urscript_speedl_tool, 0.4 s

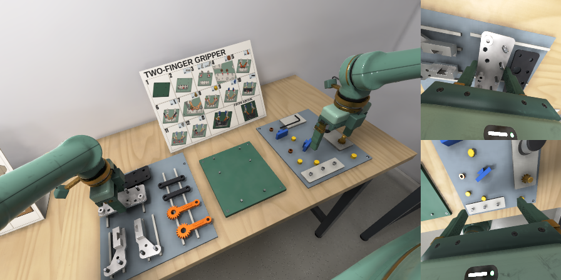R 309 455 410, -1 100 0, 93 1 37, 110. L -315 515 283, 1 100 1, -33 -1 94, 57. Base. Camera 556, -7 72 69, 99 10 0

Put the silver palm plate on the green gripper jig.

speedl(in_tool([0.000, 0.000, 0.000, 0.00, 0.00, 0.00]), a=5) # right
rq_move(0) # right
speedl(in_tool([-0.157, -0.042, -0.010, 0.00, 0.00, -0.03]), a=5) # left
rq_move(145) # left
set_base([0.000, 0.000, 0.000])
